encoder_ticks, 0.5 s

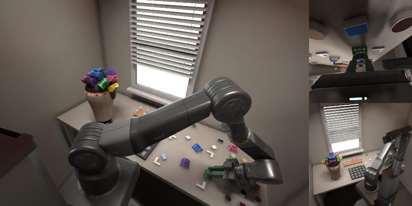R joints 71 71 57 25 97 26, 255 -448 38, 19 74 -64, -97 25 0, 23. Torso joints 433. Base. Camera -203 -259 672, 81 19 -56, 26 -96 6
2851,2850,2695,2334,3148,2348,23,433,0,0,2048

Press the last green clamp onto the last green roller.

2751,2730,2804,2295,3120,2471,0,433,0,0,2048
